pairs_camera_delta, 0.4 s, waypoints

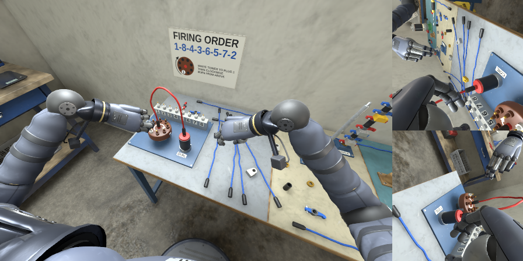R 116 38 522, 7 33 94, -99 -7 10, 26, tips 15 26 124, 24 67 126, 6 68 125, -10 41 66, -21 39 60. L -193 -29 547, 15 -10 98, -92 -37 11, 26, tips 15 -26 124, 24 -67 125, 6 -67 125, -10 -40 66, -21 -39 60. Base. Camera 638, 0 -67 -74

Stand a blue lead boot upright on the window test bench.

R: position x=+33 y=+114 z=+39 rotation rx=-24.6 ry=+1.2 rz=+9.4 grip=-1 thumb thumb_x=+0 thumb_y=+0 thumb_z=+0 index index_x=+0 index_y=+0 index_z=+0 middle middle_x=+0 middle_y=+0 middle_z=+0 ring ring_x=+0 ring_y=+0 ring_z=+0 little little_x=+0 little_y=+0 little_z=+0 | L: position x=-40 y=+129 z=-19 rotation rx=+13.4 ry=+16.5 rz=+17.1 grip=+1 thumb thumb_x=+0 thumb_y=+1 thumb_z=+0 index index_x=+0 index_y=+0 index_z=+0 middle middle_x=+0 middle_y=+0 middle_z=+0 ring ring_x=+0 ring_y=+0 ring_z=+0 little little_x=+0 little_y=+0 little_z=+0
